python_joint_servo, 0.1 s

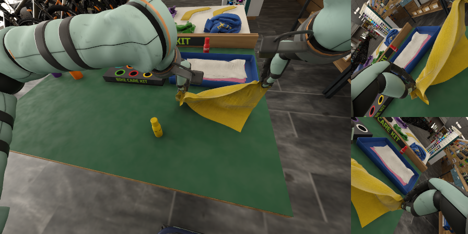R joints 135 68 -86 119 -128 96 -127, 548 -108 149, 0 0 -100, 100 -1 0, 0, tips 15 39 103, 18 53 104, 4 42 106. L joints 113 63 -66 120 103 -102 107, 547 83 108, 0 -1 -100, -99 16 0, 0, tips 15 -44 101, 18 -51 104, 4 -38 103. Torso joints 81. Base. Camera 272 21 358, 58 20 -79, 21 -97 -9
right.servo_j([2.352, 1.194, -1.499, 2.070, -2.227, 1.669, -2.216])
right.gripper.move(0.000)
right.move_thumb(0.015, 0.039, 0.103)
right.move_index(0.018, 0.053, 0.104)
right.move_middle(0.004, 0.042, 0.106)
left.servo_j([1.978, 1.104, -1.160, 2.102, 1.795, -1.778, 1.863])
left.gripper.move(0.000)
left.move_thumb(0.015, -0.044, 0.101)
left.move_index(0.018, -0.051, 0.104)
left.move_middle(0.004, -0.038, 0.103)
torso.move(0.081)
base.move(0.000, 0.000, 0.000)

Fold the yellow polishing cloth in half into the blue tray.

right.servo_j([2.365, 1.193, -1.496, 2.045, -2.212, 1.675, -2.243])
right.move_thumb(0.015, 0.052, 0.097)
right.move_index(0.017, 0.044, 0.102)
right.move_middle(0.004, 0.035, 0.102)
left.servo_j([2.017, 1.117, -1.162, 2.073, 1.848, -1.808, 1.862])
left.move_thumb(0.015, -0.050, 0.098)
left.move_index(0.017, -0.045, 0.102)
left.move_middle(0.004, -0.036, 0.102)
